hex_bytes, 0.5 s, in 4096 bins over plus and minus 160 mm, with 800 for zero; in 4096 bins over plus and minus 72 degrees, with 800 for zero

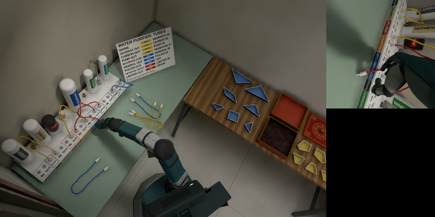R -204 1488 649, 4 72 69, -95 25 -21, 15, tips 17 26 106, 17 69 107, 6 43 74. Base. Camera 1580, 10 89 45, 99 -11 0

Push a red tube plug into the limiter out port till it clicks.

9388C19057F875B6B8D60800800800800800800800800800800800800
